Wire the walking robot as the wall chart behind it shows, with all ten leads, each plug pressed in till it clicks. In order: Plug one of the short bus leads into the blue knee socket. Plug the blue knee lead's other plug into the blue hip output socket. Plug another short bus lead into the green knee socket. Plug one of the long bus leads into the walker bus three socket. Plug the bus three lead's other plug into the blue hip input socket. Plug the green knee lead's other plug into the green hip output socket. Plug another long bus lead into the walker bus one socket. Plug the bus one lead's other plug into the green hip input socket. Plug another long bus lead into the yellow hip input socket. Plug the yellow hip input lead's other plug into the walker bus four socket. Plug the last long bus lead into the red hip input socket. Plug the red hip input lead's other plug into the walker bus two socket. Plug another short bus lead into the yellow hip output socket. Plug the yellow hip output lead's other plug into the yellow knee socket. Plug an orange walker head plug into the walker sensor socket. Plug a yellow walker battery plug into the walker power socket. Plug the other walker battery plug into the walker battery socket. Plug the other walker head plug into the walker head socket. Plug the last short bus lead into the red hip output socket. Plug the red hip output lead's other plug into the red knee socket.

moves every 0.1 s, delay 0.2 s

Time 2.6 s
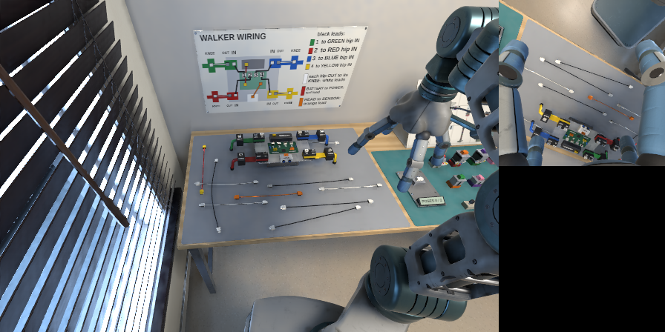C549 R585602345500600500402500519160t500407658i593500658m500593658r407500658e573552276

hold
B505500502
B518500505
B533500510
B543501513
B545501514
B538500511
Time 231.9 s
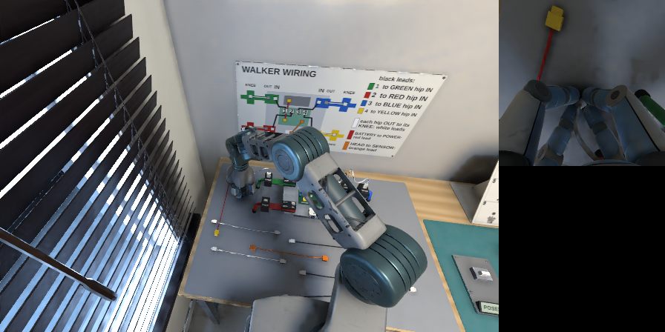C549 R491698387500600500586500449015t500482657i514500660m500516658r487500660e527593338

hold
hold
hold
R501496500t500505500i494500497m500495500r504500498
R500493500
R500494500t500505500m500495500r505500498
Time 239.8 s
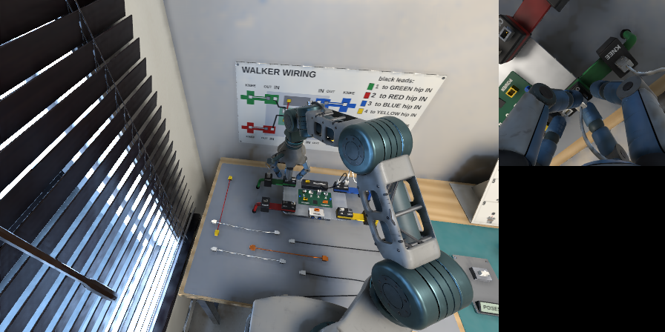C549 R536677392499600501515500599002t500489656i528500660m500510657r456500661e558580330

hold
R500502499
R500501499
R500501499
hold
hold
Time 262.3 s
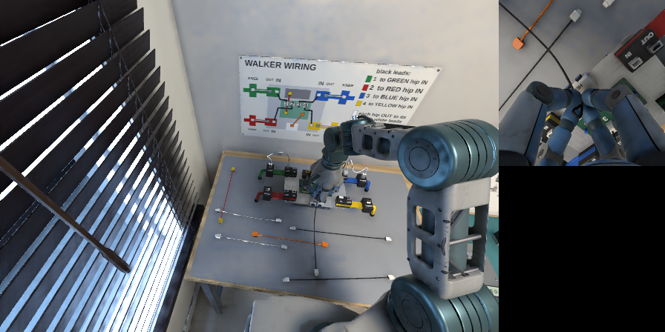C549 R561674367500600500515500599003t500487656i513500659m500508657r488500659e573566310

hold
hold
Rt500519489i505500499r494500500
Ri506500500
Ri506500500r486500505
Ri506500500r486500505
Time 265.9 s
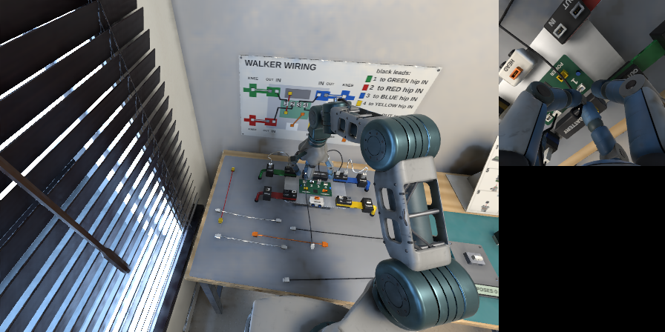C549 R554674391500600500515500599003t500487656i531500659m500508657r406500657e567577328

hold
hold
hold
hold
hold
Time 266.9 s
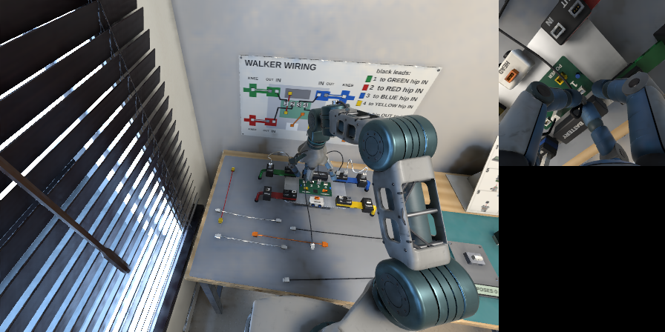C549 R554678391500600500515500599003t500487656i530500657m500508657r398500654e566578329

R500507499
R500506500
R500507500
R500508500
R499510500
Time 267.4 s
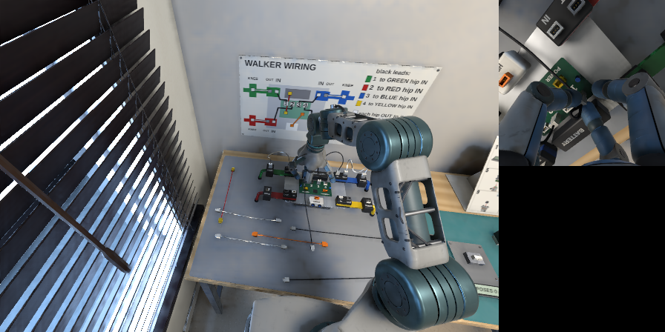C549 R555681392500600501516499599002t500487655i530500657m500508656r398500654e566579330

hold
R498510500r500500499
hold
hold
hold
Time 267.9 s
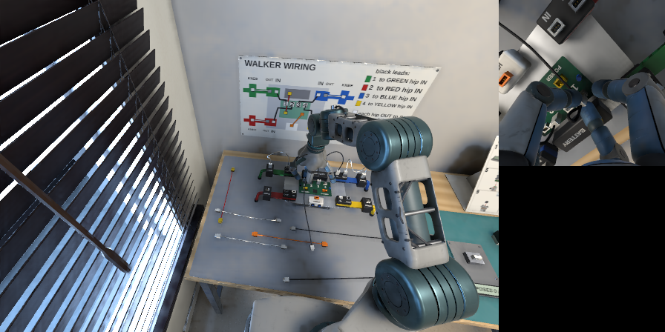C549 R555681392500600501516499599002t500487655i530500657m500508656r399500654e566580331

R497504500
R497499500
R498498500
R500499500
hold
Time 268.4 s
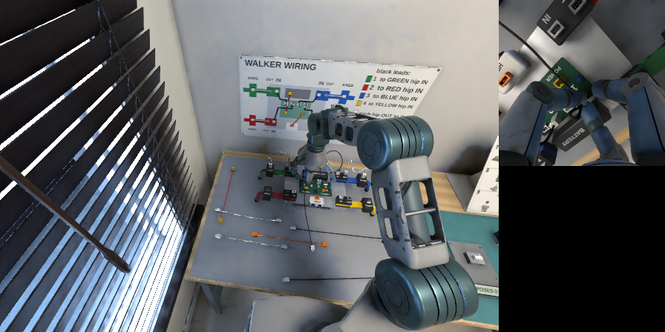C549 R555680391500600500515500599002t500487656i530500657m500508656r398500653e566579330

R500503500
R500505500
R501507500
R501508500
R499509500
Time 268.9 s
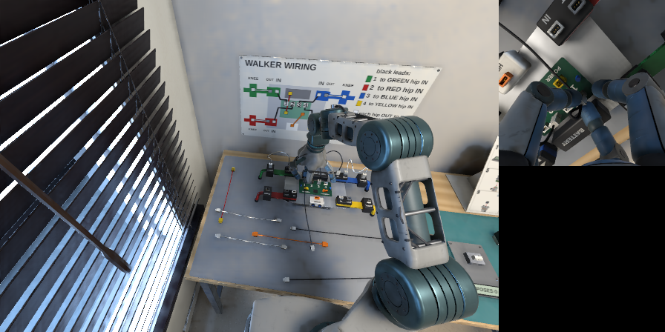C549 R555681392500600501516499599002t500487655i530500657m500508656r398500653e566579330

R498509500
R497509500
hold
hold
hold
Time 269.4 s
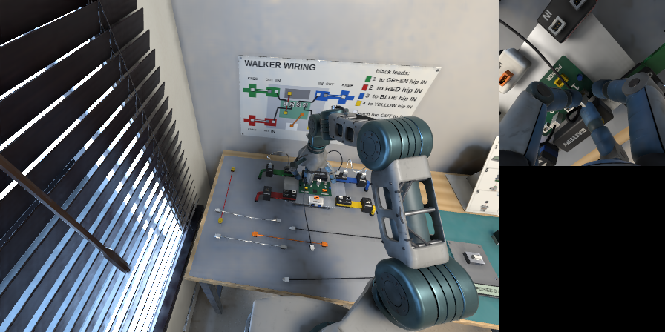C549 R555681392500600501516499599002t500487655i530500657m500508656r398500653e567580331

R497509500
R496511500
hold
R495510500
hold
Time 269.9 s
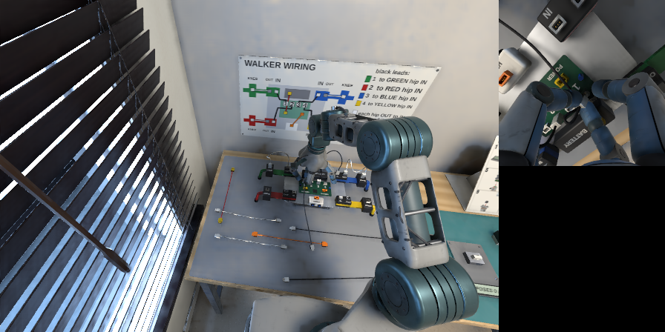C549 R556682392500600501516499599002t500487655i530500657m500508656r398500653e567580331

hold
R495511501
R495512501
hold
R495513500
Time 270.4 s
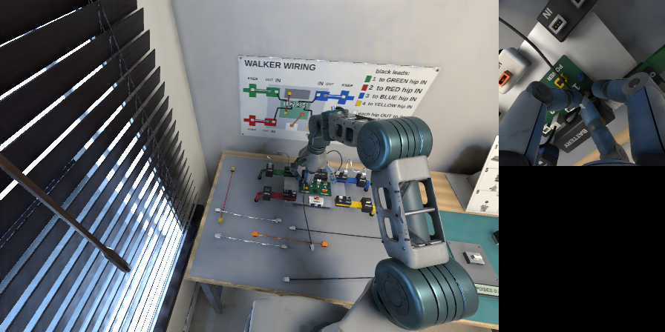C549 R556682392500600501516499599002t500487655i530500657m500508656r398500653e567580331

hold
hold
R495514501
R495515501
hold
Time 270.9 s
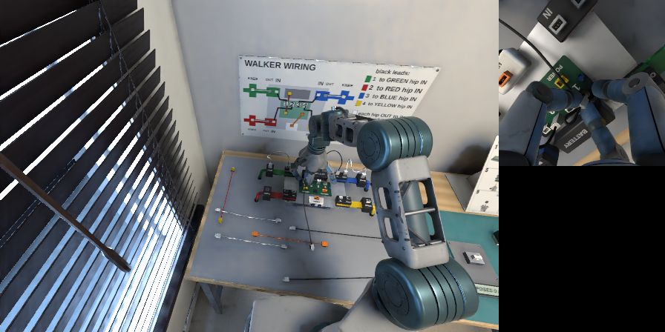C549 R556682392500600501516499599002t500488655i530500657m500509656r398500653e567580331

R495516501
hold
hold
R495505501
R495496500
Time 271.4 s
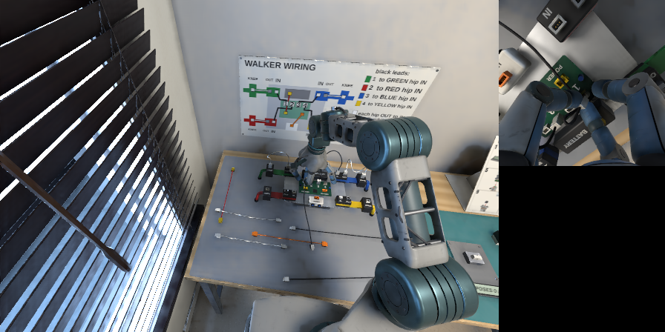C549 R556682392500600501516499599002t500488655i530500657m500508656r398500653e567580332

R494494500
R495495499
R499499500
R501502500
R501504500e502505500
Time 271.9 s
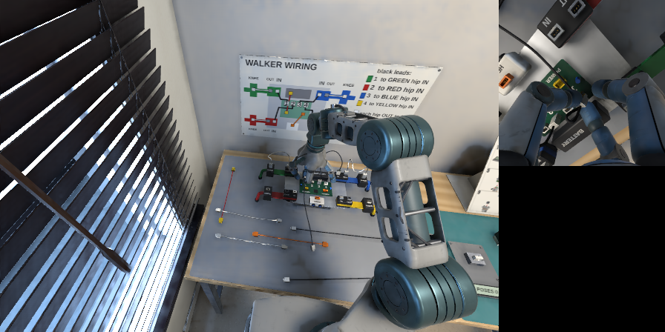C549 R555680391500600500515500599003t500487655i530500657m500509656r398500653e566579330

R500505499
R500507500
R499509500
hold
R498508500
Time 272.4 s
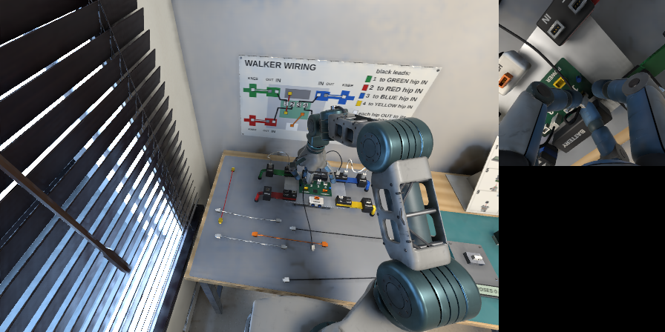C549 R555681392500600501516499599002t500488655i530500657m500509656r398500653e567580330

hold
R497508500
hold
hold
R497509500
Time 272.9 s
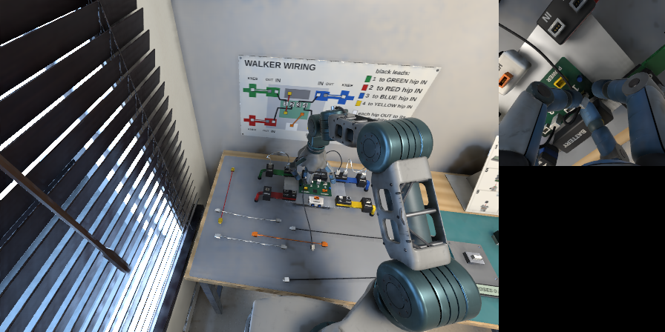C549 R555681392500600501516499599002t500488655i530500657m500509656r398500653e567580330

R497510500
R496511500
hold
hold
hold
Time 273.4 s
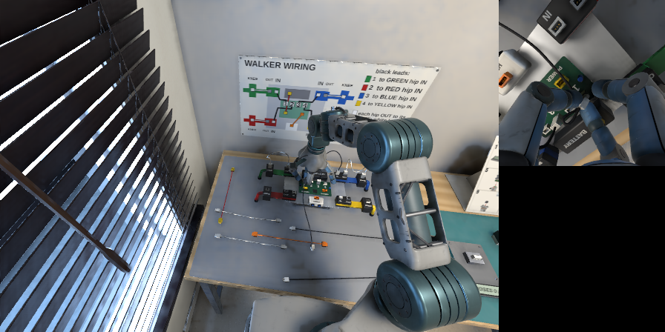C549 R555682392500600501516500599001t500488655i530500657m500509656r398500653e567580331

R495510500
R495511500
hold
R494512500
hold
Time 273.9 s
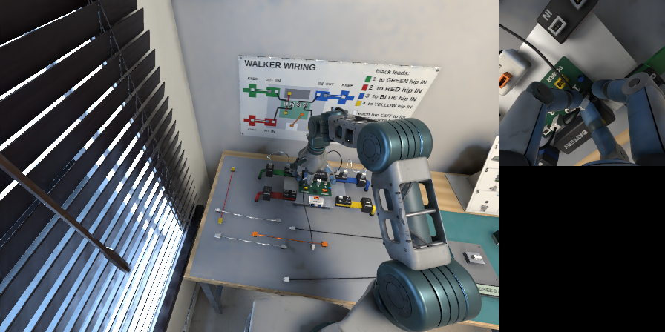C549 R556682392500600501516499599002t500488655i530500657m500509656r398500653e567580331

hold
R494513500
R494514500
hold
R494515500
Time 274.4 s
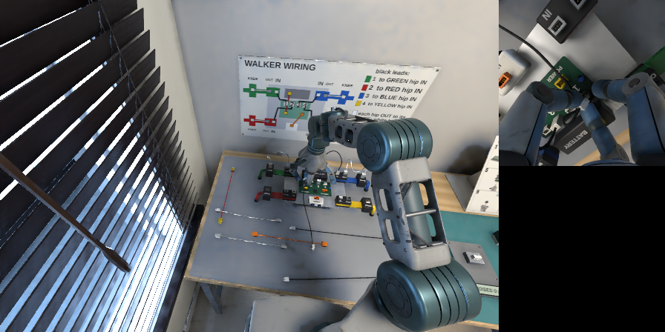C549 R556682392500600501516499599002t500488655i530500657m500509656r398500653e567580331

hold
hold
R494516500
R494518500
hold
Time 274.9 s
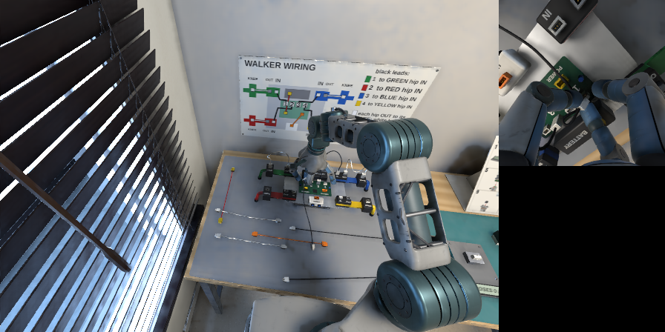C549 R556683392500600502516499599002t500488654i530500657m500509656r398500653e567581331

R494518500
hold
hold
R494506500
R494495500
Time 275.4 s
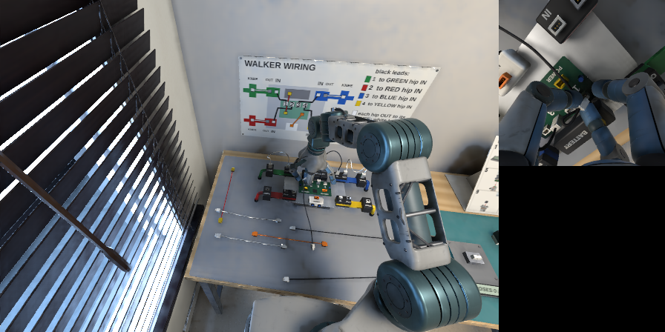C549 R556683392500600502516498599002t500488654i530500657m500509656r398500653e567581331

R494493502
R496495502500499500500
hold
R502502501
R502504500
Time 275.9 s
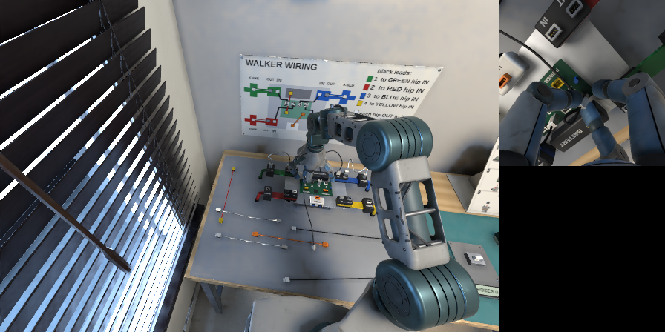C549 R554680392500600500515500599002t500488655i530500657m500509657r398500653e566579330

R501505500
R501506500
R500507500
R499507500
hold
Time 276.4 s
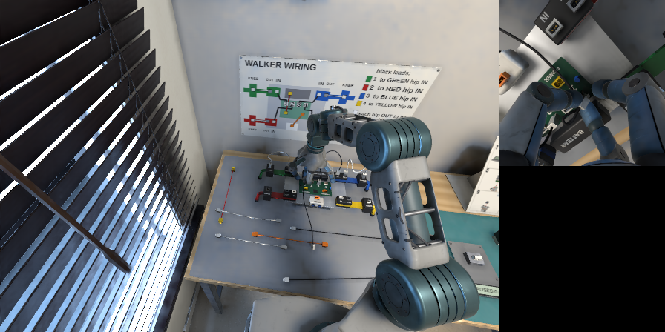C549 R555682392500600501515499599002t500488655i530500657m500509656r398500653e567580331

hold
R499508500
R499509500
R499510500
hold
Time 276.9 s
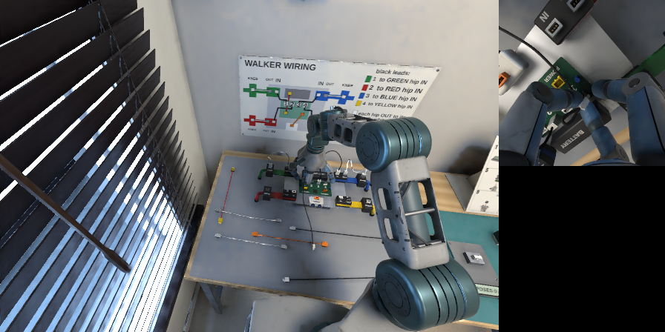C549 R555682392500600501515499599002t500488655i530500657m500509656r398500653e566580331

hold
R499511500
R499512500
R498513500
hold
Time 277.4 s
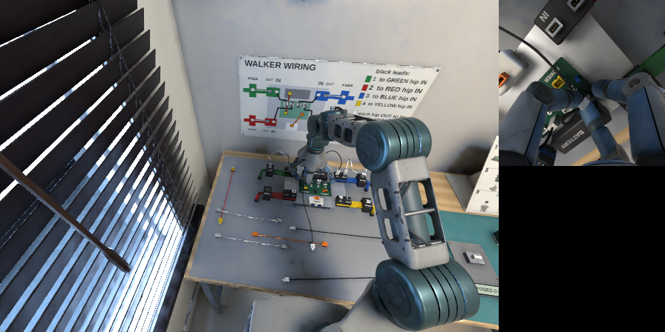C549 R555682393500600501515499599002t500488655i530500657m500509656r398500653e566580331

hold
R499513501
R499514501
hold
hold
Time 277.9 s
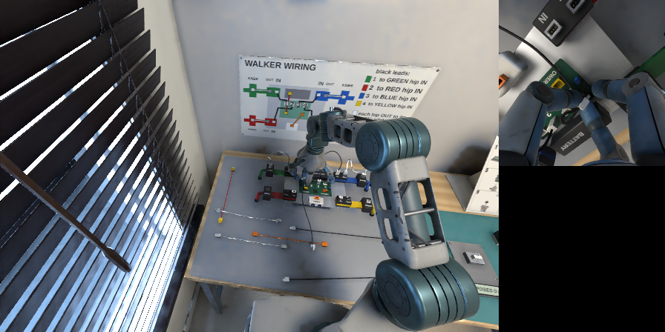C549 R555683393500600502515498599002t500487655i530500657m500508656r398500653e566580332

R499515501
hold
hold
R499516501
R499517501
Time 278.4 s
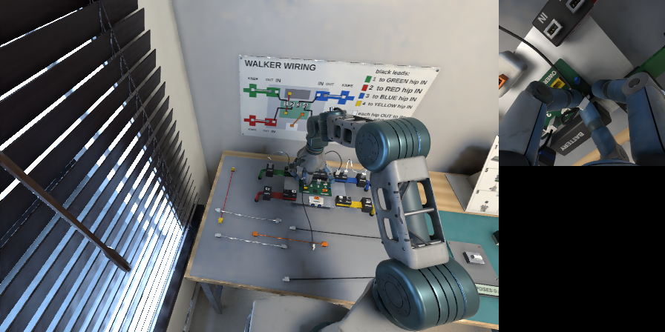C549 R555683393500600502515498599002t500487655i530500657m500508655r398500653e566580332

R499518501
hold
hold
R499505500
R499495500
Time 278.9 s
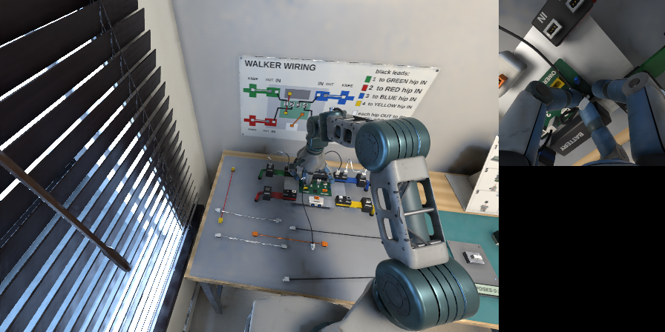C549 R555683393500600502515498599002t500487655i530500657m500508655r398500653e566581332

R499492500
R499493499
R499499499
R499503500
R500505500
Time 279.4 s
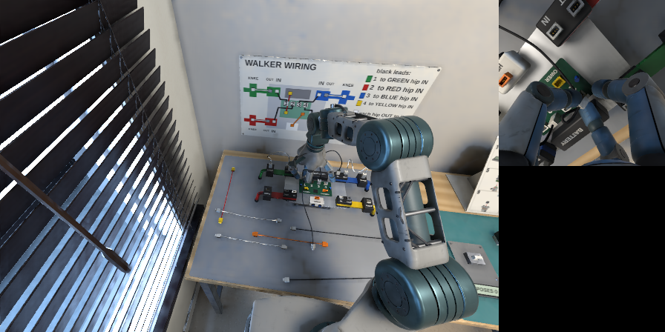C549 R554680392500600500515500599002t500487655i530500657m500509656r398500653e566579330

R500506500
R500506500
R500505500
R500504500
R500505500
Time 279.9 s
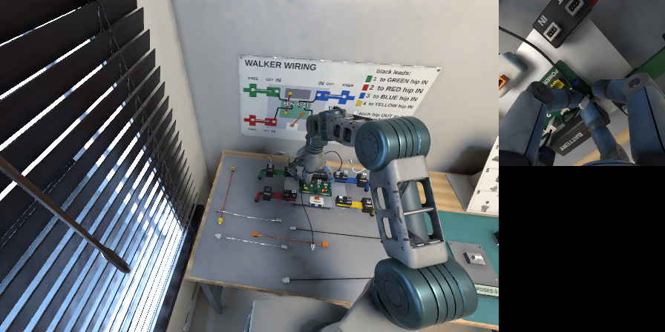C549 R554682392500600501515499599002t500487655i530500657m500509656r398500653e566580331

hold
hold
R500506500
R500507500
R500508500
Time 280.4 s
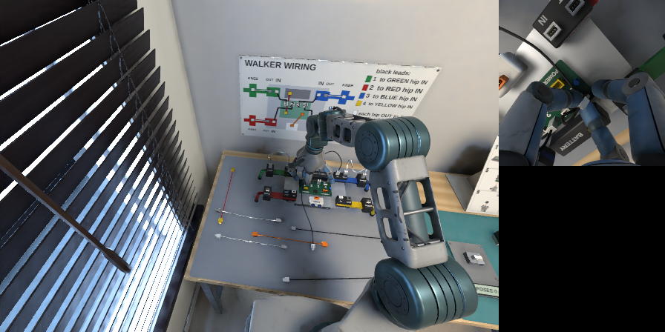C549 R554682392500600501515499599002t500487655i530500657m500509656r398500653e566580331

hold
hold
R500509500
R500510500
R500511500
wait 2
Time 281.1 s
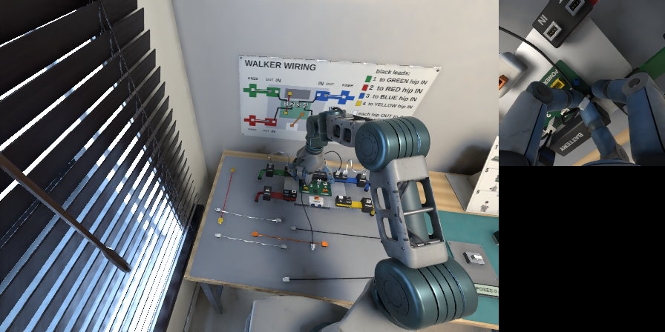C549 R554682392500600501515499599002t500487655i530500657m500508656r398500653e566580331

R500512500
R500513500
R500514500
hold
hold
R500516500
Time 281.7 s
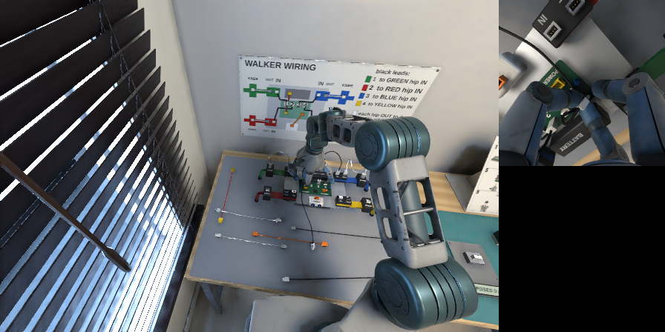C549 R554683393500600502515498599002t500487655i530500657m500508656r398500653e566580332

R500517500
R499517500
R499517500
hold
hold
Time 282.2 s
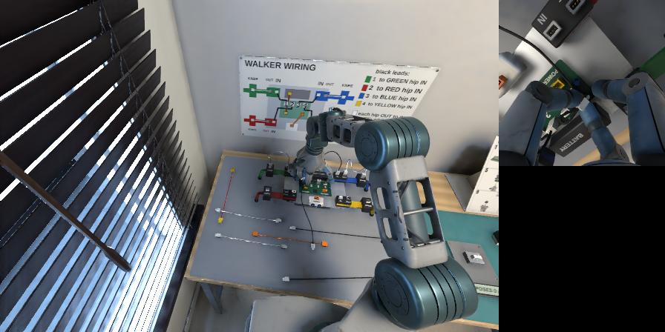C549 R554683393500600502515498599002t500487655i530500657m500508655r398500653e566580332

R499504500
R499492500
R500483500e502495495
R501478499e503493493
R502487499e502495496
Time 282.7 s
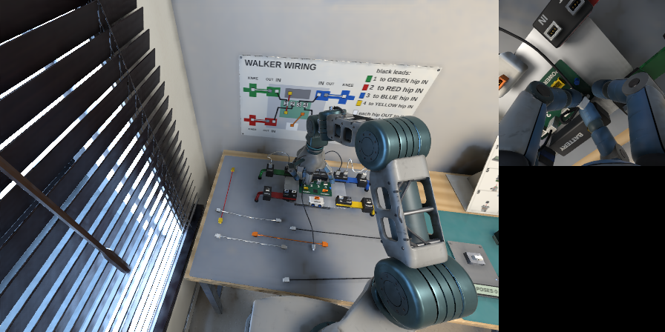C549 R554680391500600500515500599002t500487656i530500657m500508656r398500653e566579329

Re501499499
R500500500
hold
hold
hold
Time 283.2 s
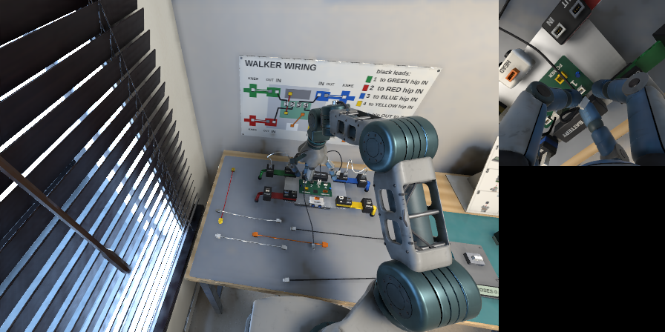C549 R554676391500600501515500599002t500487656i530500657m500508656r398500653e567578328

hold
R500500500
hold
hold
hold
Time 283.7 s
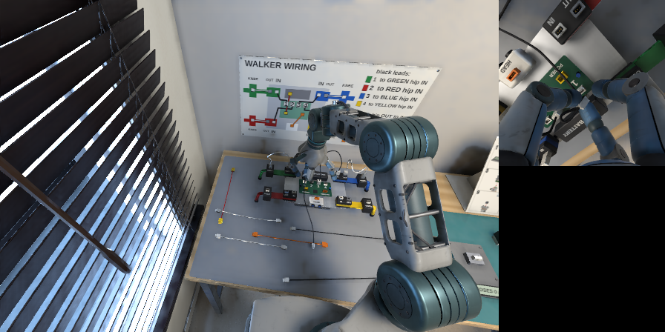C549 R554676391500600500515500599002t500487656i530500657m500508656r398500653e567578328

hold
hold
hold
hold
hold
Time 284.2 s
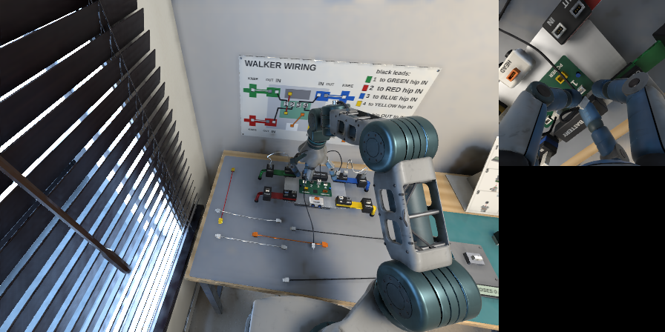C549 R554676391500600500515500599002t500487656i530500657m500508656r398500653e567578328

hold
hold
hold
hold
hold
